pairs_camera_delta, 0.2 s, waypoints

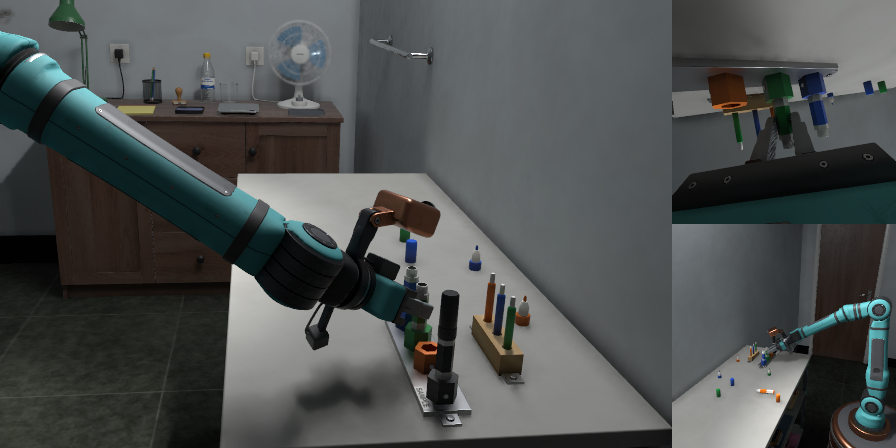R 111 114 947, 69 29 66, -60 -27 75, 21. Camera 478, 3 -95 -32

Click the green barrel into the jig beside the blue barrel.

position x=+0 y=-1 z=+0 rotation rx=-0.3 ry=-0.1 rz=+0.3 grip=+13
